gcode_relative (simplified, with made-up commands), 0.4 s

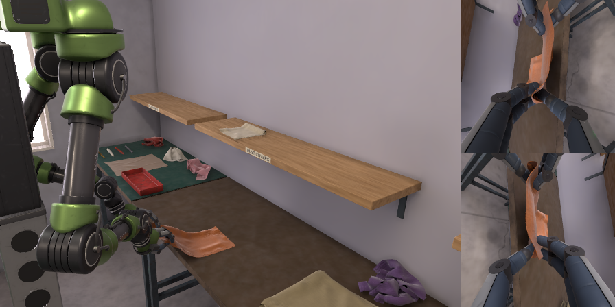R 307 -34 889, 80 39 -46, 50 0 87, 0, tips 0 -6 146, 12 5 147, -12 5 147. L 309 87 889, 80 -39 -46, -50 0 -87, 0, tips 0 7 146, 12 -6 147, -12 -6 148. Base. Camera -126 -1083 1607, 52 79 -33, 83 -55 0

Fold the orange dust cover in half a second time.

T1 G91 G1 X-0.8 Y-0.1 Z1.9 A0.1 B0.5 C0.0 S0.0
T2 G91 G1 X-0.8 Y-0.1 Z1.5 A0.0 B0.5 C0.0 S0.0
